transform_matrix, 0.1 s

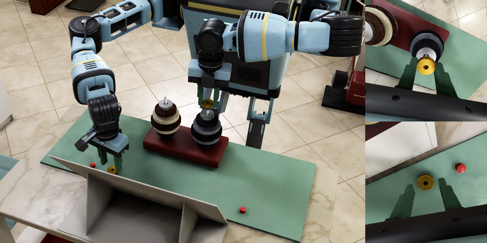R 587 -215 908, 0 -1 -100, -18 -98 1, 44. L 406 17 1075, 0 -1 -100, -18 98 -1, 31. Camera 1331 299 1819, -71 -28 -65, -36 93 0
right matrix: 0.984 -0.178 -0.004 0.587 -0.178 -0.984 -0.012 -0.215 -0.002 0.013 -1.000 0.908; gripper: 0.044
left matrix: -0.984 -0.178 0.003 0.406 -0.178 0.984 -0.012 0.017 -0.001 -0.012 -1.000 1.075; gripper: 0.031

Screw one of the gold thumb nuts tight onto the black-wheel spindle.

left matrix: -0.984 -0.178 0.006 0.406 -0.178 0.984 -0.011 0.017 -0.004 -0.011 -1.000 1.061; gripper: 0.000
